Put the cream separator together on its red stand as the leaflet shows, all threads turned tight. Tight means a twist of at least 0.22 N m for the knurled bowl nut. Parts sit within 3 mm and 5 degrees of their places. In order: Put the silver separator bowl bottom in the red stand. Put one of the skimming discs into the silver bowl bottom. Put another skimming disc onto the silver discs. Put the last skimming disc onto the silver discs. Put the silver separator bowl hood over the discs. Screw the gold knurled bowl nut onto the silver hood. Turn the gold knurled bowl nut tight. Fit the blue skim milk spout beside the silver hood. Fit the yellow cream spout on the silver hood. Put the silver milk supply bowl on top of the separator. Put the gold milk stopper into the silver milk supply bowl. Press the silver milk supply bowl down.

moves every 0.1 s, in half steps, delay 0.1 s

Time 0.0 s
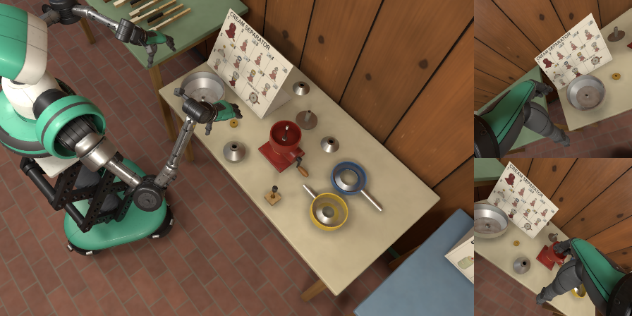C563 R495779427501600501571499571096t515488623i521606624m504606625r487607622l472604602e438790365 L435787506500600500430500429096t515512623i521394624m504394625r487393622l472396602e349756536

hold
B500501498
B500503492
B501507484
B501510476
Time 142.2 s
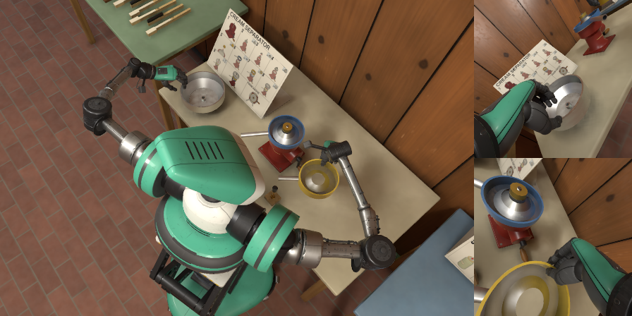C563 R591822412495598481523519595000t516540624i522552626m503550625r488547622l472549609e609781314 L445840508535594506408535485028t515474624i521432625m504431625r487431622l473429609e390774430

R448462556502462501500
R448460556500464500500
R448460556500464500500
R448460556502464501500e488486577
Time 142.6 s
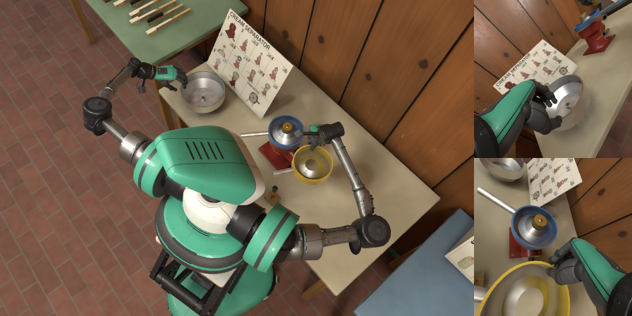C563 R579814424501598481495519598000t516540624i522552626m503550625r488547622l472549609e608782330 L445840508535594506408535485028t515474624i521432625m504431625r487431622l473429609e390774430

R448460556500464503500t502532484i497479490m501490495e484482575
R448460556499462502500
R448460556500462500500
R448462556502464501500
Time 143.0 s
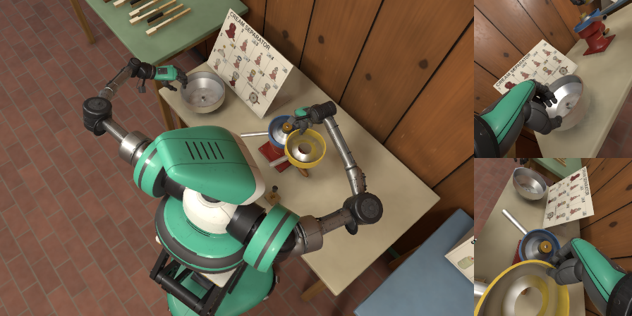C563 R568806437506598481468520593000t516540624i520553626m502549625r488547622l472549609e604779347 L445840508535594506408535485028t515474624i521432625m504431625r487431622l473429609e390774430

R448462556502464501500
R447468558500462500500
R446474560500462500500
R444492559502464501500
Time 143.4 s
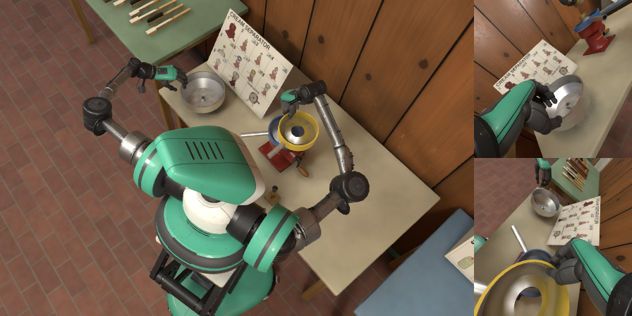C563 R556798449511598483443520580000t515540624i520553626m502549625r488547622l472549609e595775363 L445840508535594506408535485028t515474624i521432625m504431625r487431622l473429609e390774430

R448512554502464501500
R464540538502468501500
R482560519500476500500e478520517
R495558504500488500500e494522501
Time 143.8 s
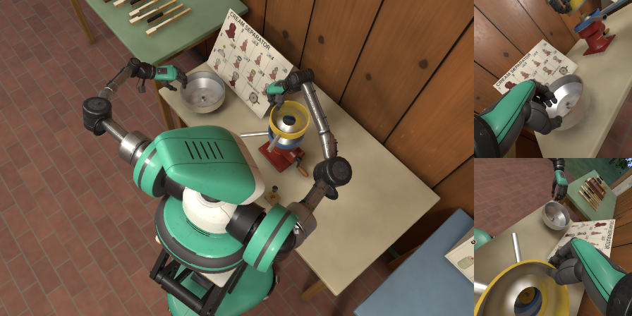C563 R547804459514598487425519563000t515540624i520553626m502549625r488547622l472549609e584775376 L445840508535594506408535485028t515474624i521432625m504431625r487431622l473429609e390774430

R500540500e501518496
R501520498
Rt502532484i499478490
R498500499
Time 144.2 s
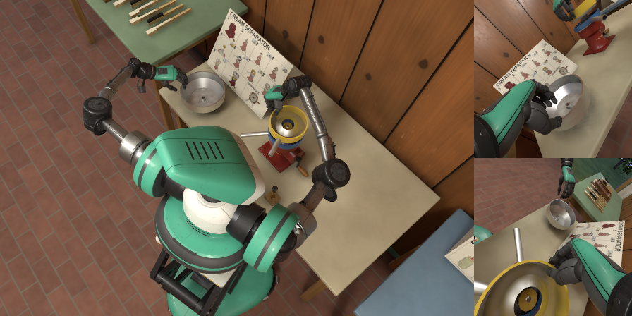C563 R547811460514598487423519561000t515540624i520553626m502549625r488547622l472549609e583779376 L445840508535594506408535485028t515474624i521432625m504431625r487431622l473429609e390774430

hold
hold
hold
hold
R500500500500498500500
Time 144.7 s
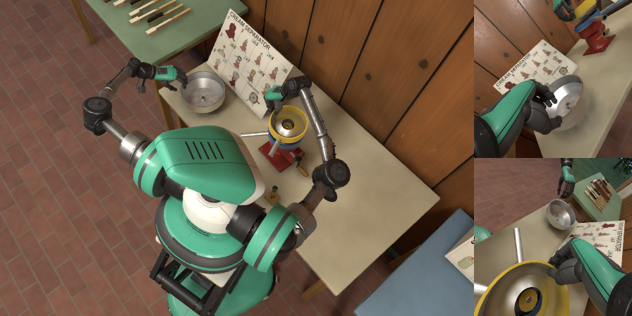C563 R546811460514598488423519561000t515540624i521553626m502549625r488547622l472549609e583779376 L445840508535594506408535485028t515474624i521432625m504431625r487431622l473429609e390774430

R501502498502494504500
R500504497503492507500
R500506497501492508500t501532484i498478489
R501506498500494507500
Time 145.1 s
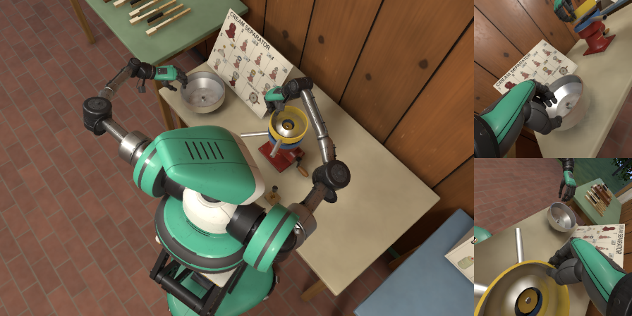C563 R546812459512599489420516558000t515540624i521552626m502549625r488547622l472549609e584780375 L445840508535594506408535485028t515474624i521432625m504431625r487431622l473429609e390774430

R501510498
R500510500
R498510499
R498510499
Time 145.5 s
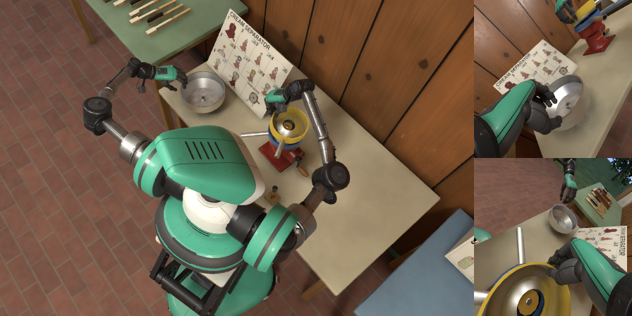C563 R546815460509599490418513556000t515539624i522551626m502550625r488547622l472549609e584782375 L445840508535594506408535485028t515474624i521432625m504431625r487431622l473429609e390774430

R500510500498500496500
R500510500496500495500
R497508500495500494500
R497510500
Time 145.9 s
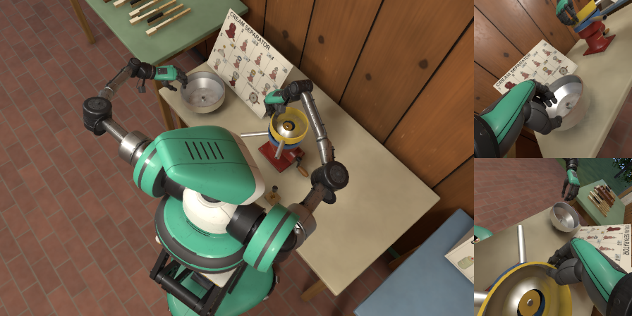C563 R546817459511599488419516556000t515539624i522551626m502550625r488547622l472549609e583783375 L445840508535594506408535485028t515474624i521432625m504431625r487431622l473429609e390774430

R497510500495500497500
hold
hold
R502500501
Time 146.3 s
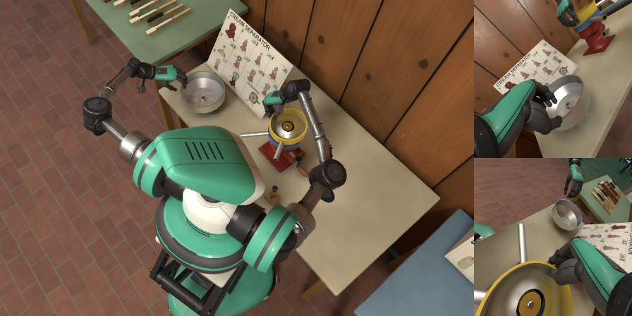C563 R546819459514598486419520556000t515539624i522551626m502549625r488547622l472549609e582782376 L445840508535594506408535485028t515474624i521432625m504431625r487431622l473429609e390774430

hold
R500498500
R500486500498502506500
R502472501498506510500
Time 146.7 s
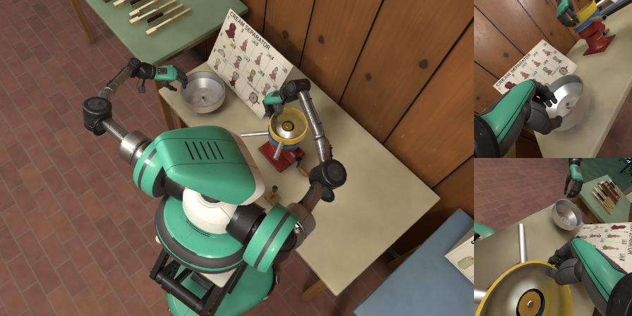C563 R546818460513598485419519556000t515539624i522551626m502549625r488547622l472549609e582782376 L445840508535594506408535485028t515474624i521432625m504431625r487431622l473429609e390774430

R501466498496506512500
R501466498496506509500t501533483m503490494
R500478497497504505500
hold
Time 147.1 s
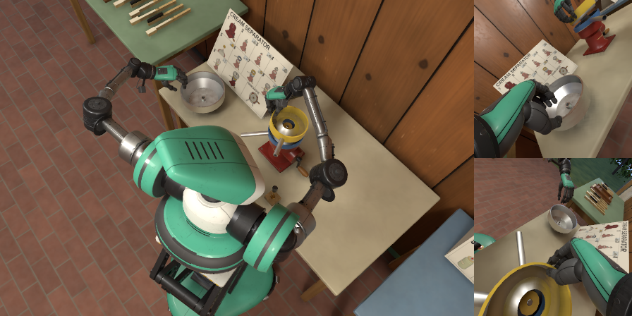C563 R546812459505598483420514559000t515539624i522551626m502550625r488547622l472549609e582781377 L445840508535594506408535485028t515474624i521432625m504431625r487431622l473429609e390774430

R500498500499500502500
hold
hold
hold
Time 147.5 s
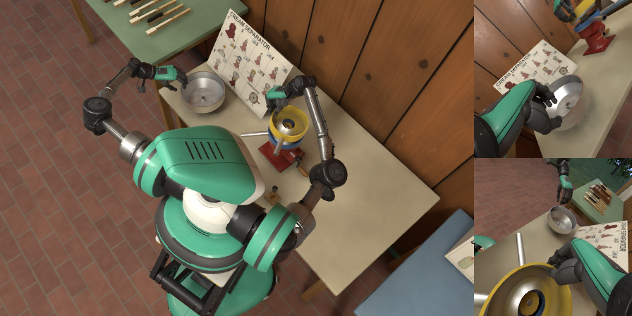C563 R546812460504598483420513559000t515539624i522551626m502550625r488547622l472549609e582781377 L445840508535594506408535485028t515474624i521432625m504431625r487431622l473429609e390774430

R498500499502502497500
R500504500506504495500
R501506498509508494500
R502506497511508495500
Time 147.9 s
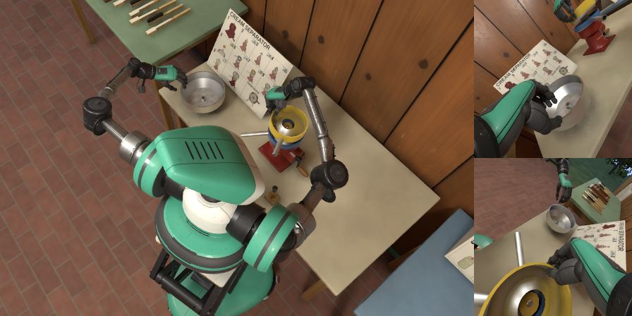C563 R546812460505599485421513560000t515539624i522551626m502550625r488547622l472549609e583781376 L445840508535594506408535485028t515474624i521432625m504431625r487431622l473429609e390774430

R501506498508506496500i497479489m503489494r501495497e516502484
R500508500
R498508499
R498508499500500500500i498478489r500499499
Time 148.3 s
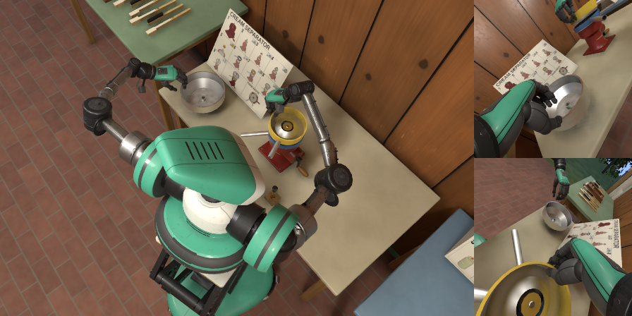C563 R546814460507599490425512565000t515539624i521551626m502549625r488545621l472549609e586783373 L445840508535594506408535485028t515474624i521432625m504431625r487431622l473429609e390774430

R501510498
R501510498498500496500
R500510500495500494500
R497510500493500495500
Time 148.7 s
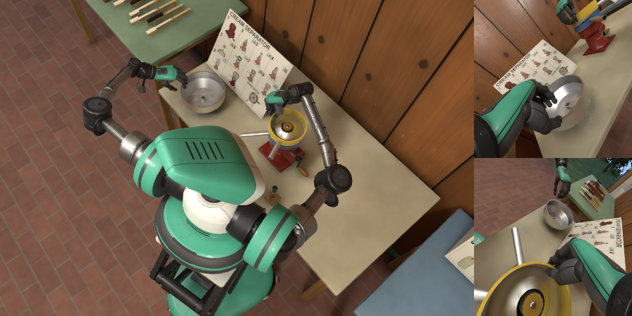C563 R546817460508599490425513565000t514539624i521551626m502549625r488546620l472549609e586784373 L445840508535594506408535485028t515474624i521432625m504431625r487431622l473429609e390774430

R496510502495500497500
R496508502496500495500
R497504500m503489494r500499500
hold
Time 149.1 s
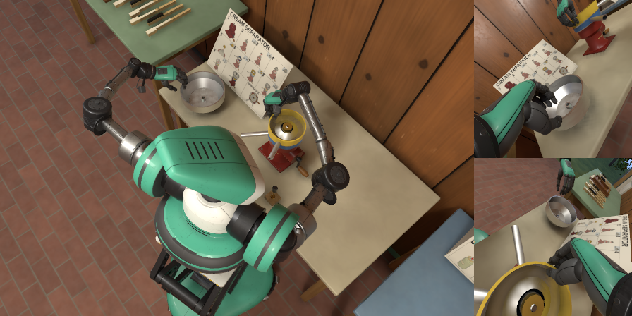C563 R546819460511598486425517564000t514539624i521551626m502549625r488546620l472549609e584783375 L445840508535594506408535485028t515474624i521432625m504431625r487431622l473429609e390774430

Rm502490495
Rm499493497
L500502500
R500498497500498500500t502533483m500492496 L500522500
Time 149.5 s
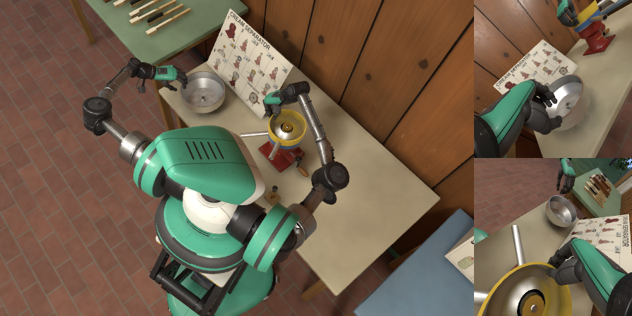C563 R546819460512598486425518564000t514539624i521551626m505551626r487546621l472549609e584783375 L445840508535594506408535485028t515474624i521432625m504431625r487431622l473429609e390774430

R498500496500494500500t502526489i499483493m501493497 L498542499
Rt500509497i500494498m500498499r500499500 L498548499497500500500
Rt500499500i501500500m500501500r500501500l500501500 L498546499
Rt500499500i502502500r500502500l500502500 L498544499500500500500t500497500i500504500m500505500r500505500l500504500
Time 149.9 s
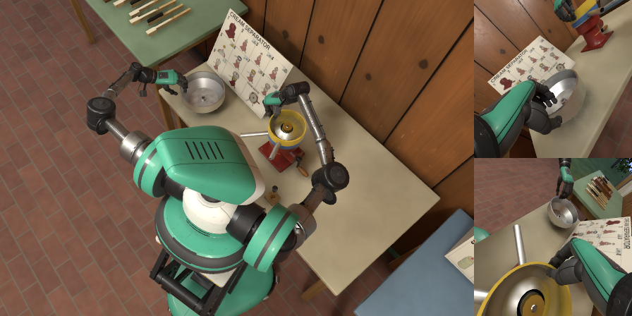C563 R545819460512598487424518562000t514538625i520552626m504551626r487546621l472549609e584783375 L445848508535594505408535485028t515474624i521432625m504431625r487431622l473429609e392777432

Rt500499500m500502500r500503500l500503500 L498536499t500496500r500506500l500505500
Rt500502500i500499500m500499500r500501500l499500500 L501526498i500504500m500505500r500506500l500505500
R500496500t500499500i500502500m500503500r500502500l500502500 Lt500497500i500504500m500505500r500506500l499500500
R500496500t501492499i500509499m500510499r500511501l500510500 L500502500t500497500i500504500m500505500r500506500l500499500
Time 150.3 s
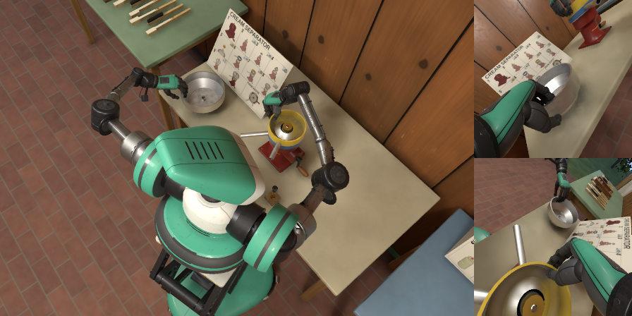C563 R546819459512598487424518562002t514536625i520554626m504552626r487548621l471551609e584783375 L445855508535594505408535485019t515471624i521436625m504437625r487437622l473433609e394781433

Rt501488499i500513500m500512500r500516500l500514500 Li500504500m500505500r500506500
Rt501492500i501509500m500509500r500513500 Lt500497500i500505500m500505500r500506500
Rt500499500l501507500 Lt500497500i500504500m500505500
Lt500497500i500505500m500506500r500501499
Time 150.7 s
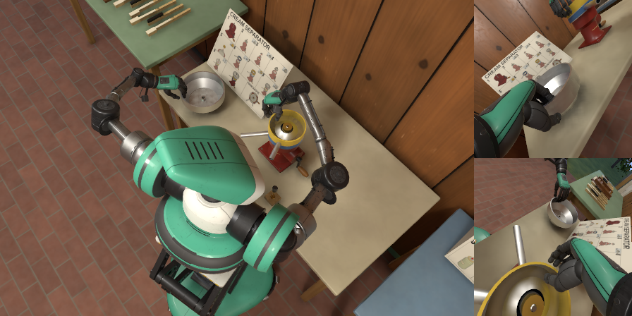C563 R545819460512598487424518562022t515527624i521565626m504564626r487562621l471564609e584783375 L445855508535594505408535485011t515468624i521441625m504443626r487443623l473432609e394781433

Lt500497500i500505500m500505500
Rt500501500 Lt499497500i500505500m500502499
Lt499496500i500505500m500500499
Lt500499500i500502499m500503499
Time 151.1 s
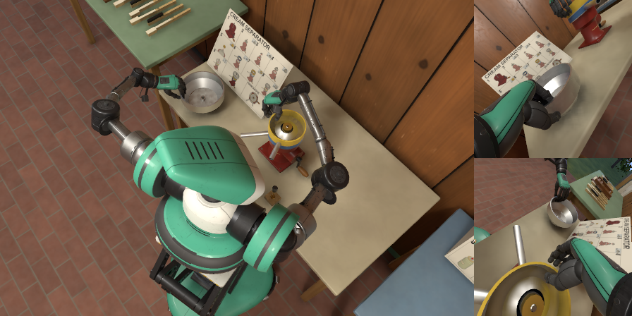C563 R546819460512598487424518562021t515529624i521565626m504565626r487564621l472567609e584783375 L445855508535594505408535485003t515464624i521446626m504447626r487444622l473432609e394781433

Lt502486495i499509496m501506498r500502499l500501500
Lt503477491i499513494m501508497r501503499
R500494500 L500494500t503478490i499511495
R500482500 L501482498t503478491i499512495m500508496l500501500
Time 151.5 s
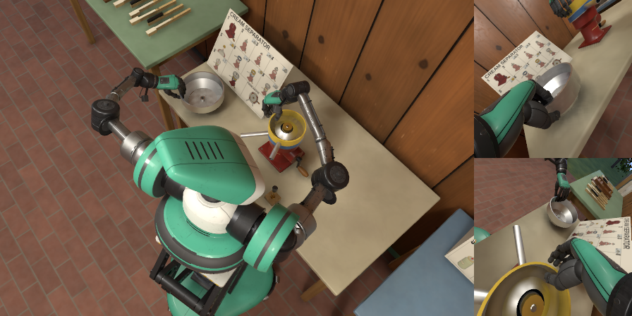C563 R545819460512598486424518562021t515529624i521565626m504565626r487564621l472567609e584783375 L445855508534594505407535485000t515463624i522448625m504448626r488445621l472432609e394781433

R500464497 L503462495t503477490i498513495m500509496
R500444497 L512442486501502498500t503474488i498515493m501509495r500503499l500502500
R496434485502496501500t500496500i500504500m500504500r500505500l500504500 L524424473501504498500t504470486i497516492m501510495
R487438452503488502500t500494500i500506500m500506500r500506500l500506500e526484477 L539418459500506497500t504469485i497517492r500503499l500502500
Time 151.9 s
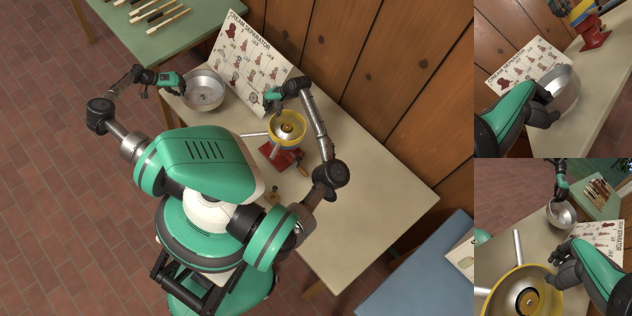C563 R545810459512598487424518562021t515529624i521565626m504565626r487565621l472567609e583780375 L446847506534594505407534486000t516463624i524449625m504449626r488445621l472434609e391777431

R482456419504482505500r500505500e545498456 L550418447500506497500
R477480401504480505500 L554422440501506498500t501468484l500503499e479448471
R473502393504480505500 L558426435500506497500e484450474
R472512390504480505500 L558430435500506497500
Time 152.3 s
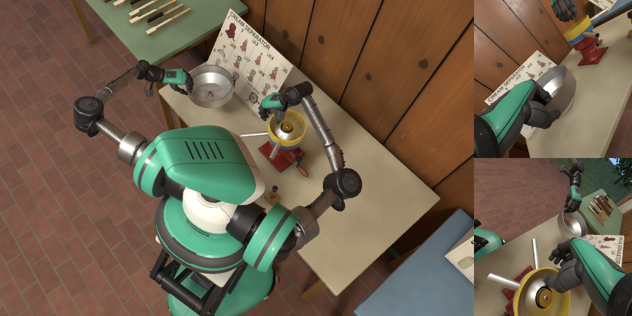C563 R542803445511599491417514553032t515523624i521571626m504571626r487570621l472572609e592779367 L456832497534594504407534490000t517461623i519448625m502450626r488447621l473436609e386766425

R472520390501478506500 L559434437500506497500t501471486i501518492r500502500
R476520392501478506500 L559432437500506497500e489482478
R483526392501480506500 L559432437500508497500e489490480
R492528389503480507500 L559432437e493494485
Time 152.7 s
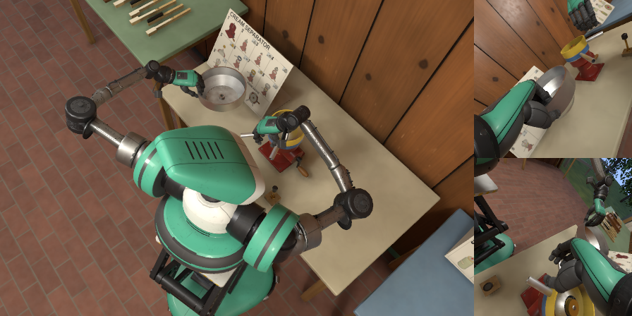C563 R536807419508600496408509538032t515523624i521571626m504571626r487571621l472573609e600786353 L471816481534594502406534494000t517461623i518448625m503450625r488449621l473437608e383759419

R508536395503478507500 L559432434500506497500t500471486r500502499
R531546407500478507500 L559432434500506497500
R543560425500480507500 L559434437500506497500
R542578447500480507500 L561434438500506497500
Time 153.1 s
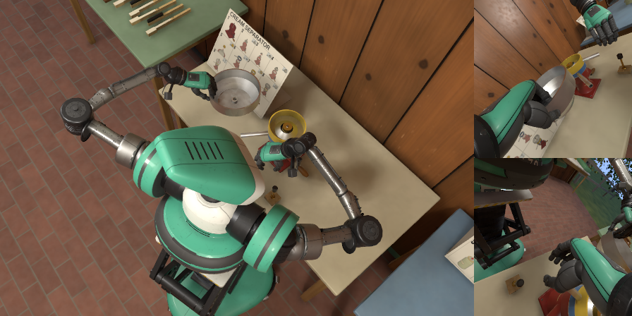C563 R540815398504600499403504524032t515523624i521571626m504571626r487571621l472573609e606791333 L484802467534594500406534498000t517461623i518448625m502450625r488449620l473437608e382757416

R531586466501480506500 L560434435500506497500t499471486
R516576484499484504500 L560436435500506497500
R506554495500490503500 L564450440500508497500
R501526498 L572482453500508497500
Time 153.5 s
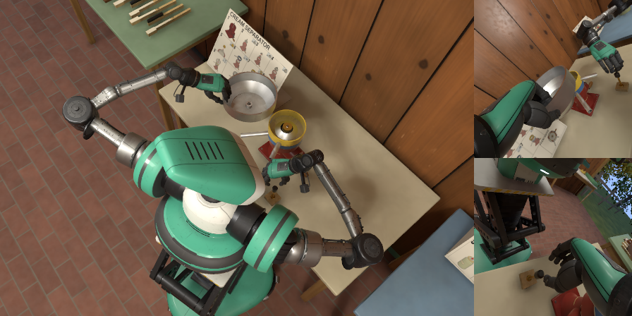C563 R545832392500600500401500511032t515523624i521571626m504571626r487571621l472573609e606795319 L497789454533594498406533502000t517461623i518448625m502450625r488449620l473437608e384757420

L579506468500506497500t498471486
L586510482499504494500
L591506493501504496500
L592508491501504498500
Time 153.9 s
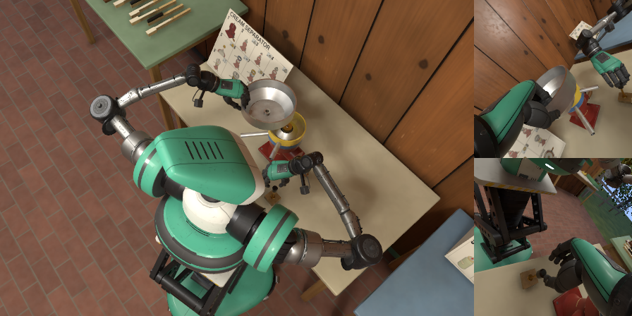C563 R545834392500600500401500510032t515523624i521571626m504571626r487571621l472573609e605797318 L512790448534594496406534506000t516461624i518448625m502450625r487449621l473437608e396779436

L589510489501504498500
L566514493t497471486
L539516496501502496500
L516510499
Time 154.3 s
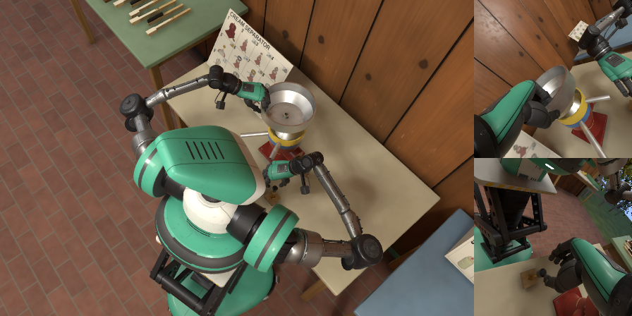C563 R546834392500600500401500510032t515523624i521571626m504571626r487571621l472573609e605797318 L531793447533594495406533509000t516461624i518448625m502450625r488449620l473437608e417792446

hold
L497498500501500498500
hold
hold
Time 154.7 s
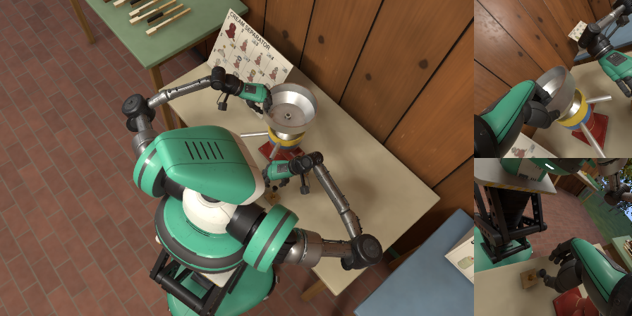C563 R545834392500600500401500510032t515523624i521571626m504571626r487571621l472573609e605797318 L532794447534594495406534509000t516461624i518448625m502450625r487449621l473437608e419793447

L500498500501500496500t496471485i501518491
hold
L498496499
Li499516492
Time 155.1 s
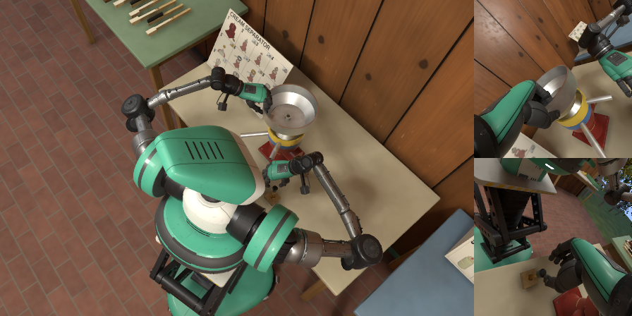C563 R545834392500600500401500510032t515523624i521571626m504571626r487571621l472573609e605797318 L532794447534594496407535509000t516462624i520449625m502450626r487448621l473437608e418793447

hold
Li498515493r501504498
L502498494500500500500i495511495
L504500491502500501500
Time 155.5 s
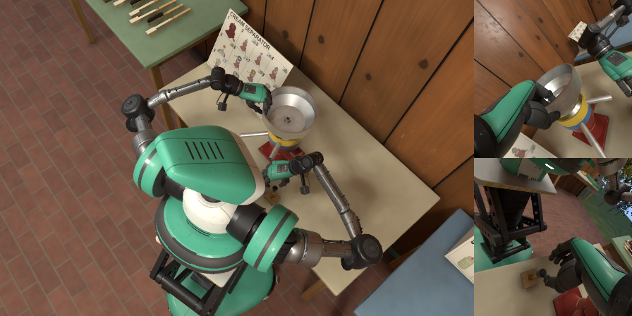C563 R546834392500600500401500510032t515523624i521571626m504571626r487571621l472573609e605797318 L532794447534594496407535509000t516464624i527450624m503450625r488447621l473435609e418793447

L505500489503500502500
L504498488503500502500i498516493
L502500487502500504500
L504500488502500504500
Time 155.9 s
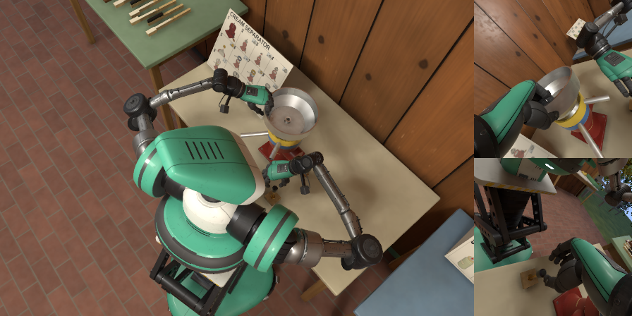C563 R546834392500600500401500510032t515523624i521571626m504571626r487571621l472573609e605797318 L533795445532595497406532510000t513462623i522448625m502450626r488447621l473436609e420793447

L504502491
L501506496t500470486i496514494l499501500
L498508499
L498508499
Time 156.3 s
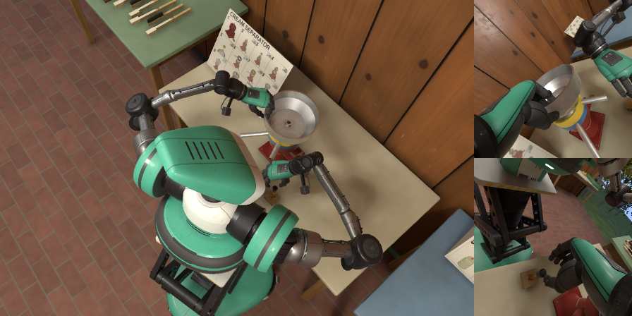C563 R546834392500600500401500510032t515523624i521571626m504571626r487571621l472573609e605797318 L534796444529596498405529510000t514463624i526449625m502450626r488447621l473436609e422793448

L498510499
L498510499501500496500
L497510500500500493500t501469485
L496510499500500493500
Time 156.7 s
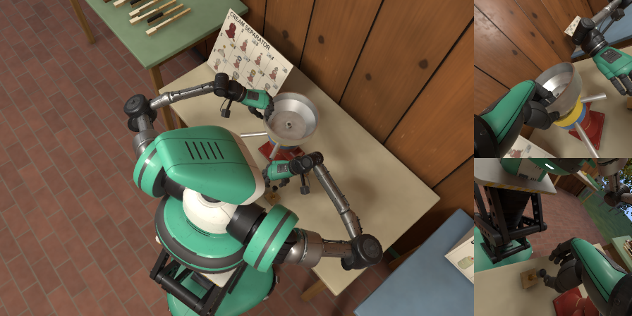C563 R546834392500600500401500510032t515523624i521571626m504571626r487571621l472573609e605797318 L534798444531595498405531510000t514464624i526450625m503450626r488447621l473436609e420794447

L496510499502500494500
L496510499502500494500i493514493
L497510498
L501496498500500500500
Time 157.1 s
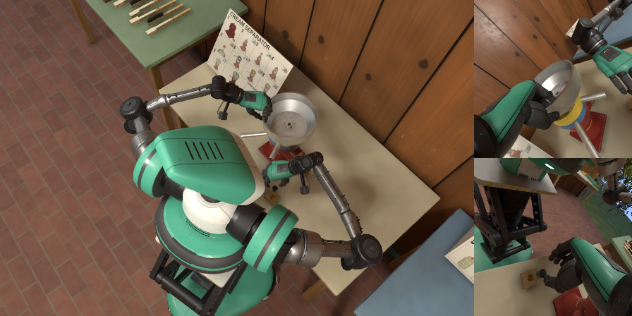C563 R545834392500600500401500510032t515523624i521571626m504571626r487571621l472573609e605797318 L533800444535594499407535510000t514463624i526450625m503450626r488447621l473436609e417794445

L504496501t502469485r501506497
L504498501t503469485i493515492
hold
hold
